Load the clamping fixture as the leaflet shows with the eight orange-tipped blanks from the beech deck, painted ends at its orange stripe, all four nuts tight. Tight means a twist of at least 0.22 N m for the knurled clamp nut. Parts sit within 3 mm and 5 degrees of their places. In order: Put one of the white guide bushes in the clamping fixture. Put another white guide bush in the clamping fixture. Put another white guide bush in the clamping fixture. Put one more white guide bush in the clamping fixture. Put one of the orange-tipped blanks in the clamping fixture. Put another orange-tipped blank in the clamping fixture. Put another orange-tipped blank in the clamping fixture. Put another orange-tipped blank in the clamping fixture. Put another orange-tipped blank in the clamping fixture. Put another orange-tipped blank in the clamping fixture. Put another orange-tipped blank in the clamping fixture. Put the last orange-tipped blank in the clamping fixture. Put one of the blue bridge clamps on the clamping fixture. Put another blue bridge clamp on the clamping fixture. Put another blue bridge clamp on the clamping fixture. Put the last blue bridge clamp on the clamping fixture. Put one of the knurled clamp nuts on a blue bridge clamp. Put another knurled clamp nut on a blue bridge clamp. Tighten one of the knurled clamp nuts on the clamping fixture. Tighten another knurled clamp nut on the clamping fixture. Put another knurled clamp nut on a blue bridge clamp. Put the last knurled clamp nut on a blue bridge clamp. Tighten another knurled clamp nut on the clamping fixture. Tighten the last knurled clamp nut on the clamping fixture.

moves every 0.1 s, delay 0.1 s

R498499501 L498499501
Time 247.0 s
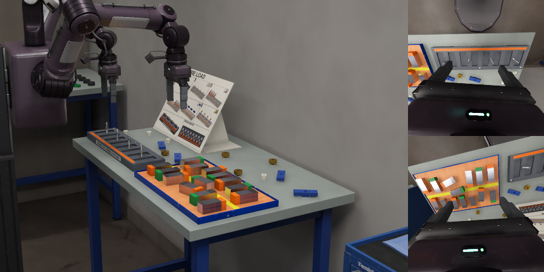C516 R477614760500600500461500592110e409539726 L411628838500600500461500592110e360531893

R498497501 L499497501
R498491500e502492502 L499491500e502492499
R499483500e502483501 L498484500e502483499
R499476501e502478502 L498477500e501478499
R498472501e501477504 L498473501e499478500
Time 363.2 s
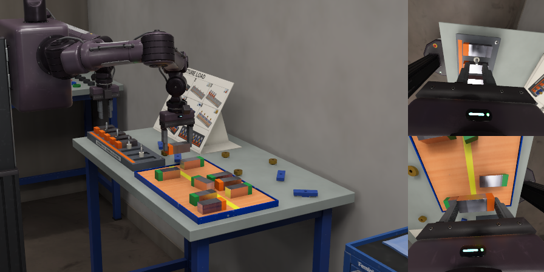C516 R473657781500600500412500453080e467561715 L400659888500600500587500548029e332562903

R461498547e505492553
R461499546e501491554
R462499546e497497555
R461499546501499500500e494503553
R462498546e490504552
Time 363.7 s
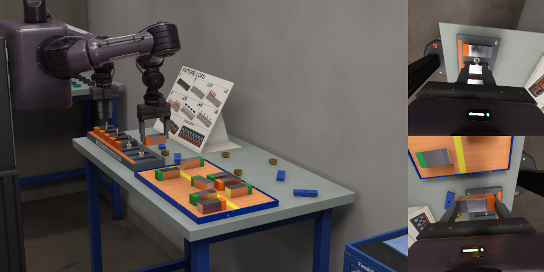C516 R451657807501600499412500452080e467559744 L399659888500600500587500548029e332562903

R463499544e484499553
R466499540e480494549
R473500532e482497538
R482501521
R489501511
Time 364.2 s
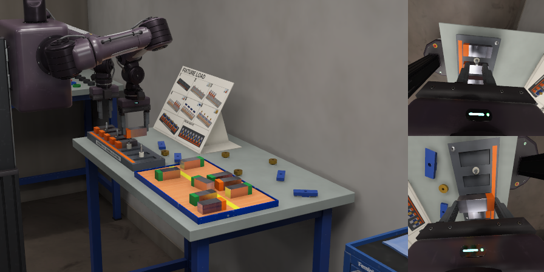C516 R434657829501600500412500452080e458558767 L399659889500600500587500548029e333562903

hold
hold
hold
R499499499
hold
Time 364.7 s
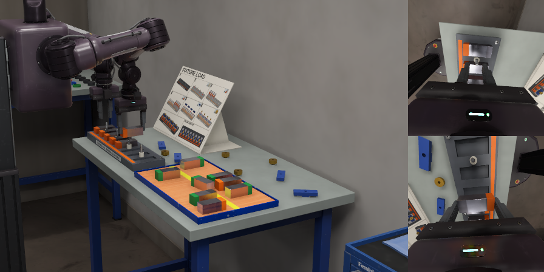C516 R432658831500600500412500452080e458559768 L400659888500600500588500548029e333562903

hold
R501499498
hold
hold
hold
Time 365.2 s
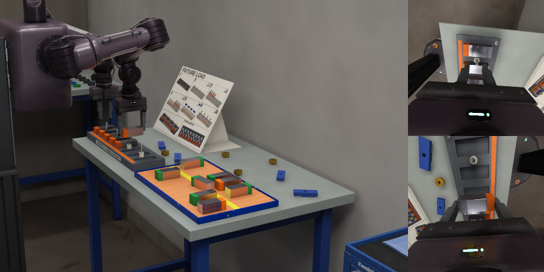C516 R432658831500600500412500452080e458559768 L399659888500600500587500548029e333562903

R498509497498500500500
R498519496495500500500
R498523496494500500500
R499522497494500499500
R499518498496500499500
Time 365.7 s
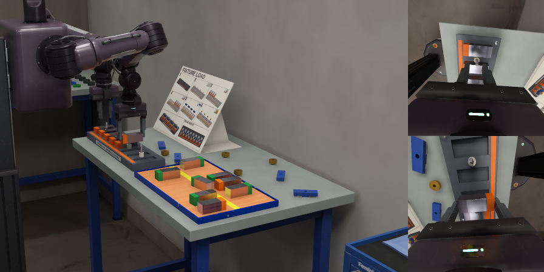C516 R432666830500600493412497452080e455565774 L399659889500600500587500548029e333562903

R500513498497500499500
R500508498
R500504499
R501501500
R502500500501500499500
